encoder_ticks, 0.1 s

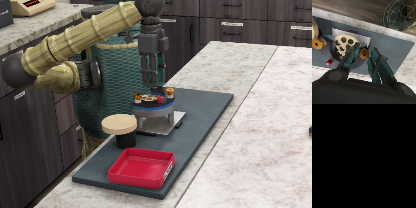R joints 115 32 102 90 114 114 -158, 689 -83 1161, 0 0 -100, -70 72 0, 33. Torso joints 430. Camera 2058 -535 1700, -87 29 -40, 34 94 -5
3358,2408,3214,3075,3342,3349,251,33,430

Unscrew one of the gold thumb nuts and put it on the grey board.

3391,2413,3167,3075,3365,3321,538,33,430
